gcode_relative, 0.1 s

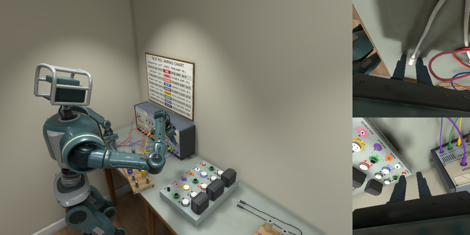R 553 -121 1061, 37 -2 -93, 5 100 -1, 25. L 280 361 815, 4 -52 -85, 100 8 0, 22. Base. Camera 18 -1103 1779, 44 78 -44, 86 -50 -2

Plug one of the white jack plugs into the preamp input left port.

T2 G91 G1 X0.0 Y0.0 Z0.0 A0.0 B0.0 C0.0 S0.0
